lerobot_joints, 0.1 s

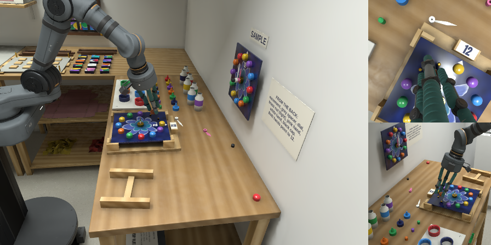R joints -20 33 19 108 12 50 -115, 615 50 82, 28 24 -93, 93 -33 19, 28. Torso joints 643. Camera 551 -884 591, 18 83 -52, 98 -17 6
{"j1.pos": -20.1, "j2.pos": 32.9, "j3.pos": 19.1, "j4.pos": 107.6, "j5.pos": 12.2, "j6.pos": 50.2, "j7.pos": -115.4, "grip.pos": 22, "t1.pos": 642.6}

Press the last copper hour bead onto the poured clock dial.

{"j1.pos": -21.4, "j2.pos": 32.4, "j3.pos": 19.2, "j4.pos": 109.0, "j5.pos": 13.0, "j6.pos": 50.0, "j7.pos": -117.9, "grip.pos": 15, "t1.pos": 643.4}
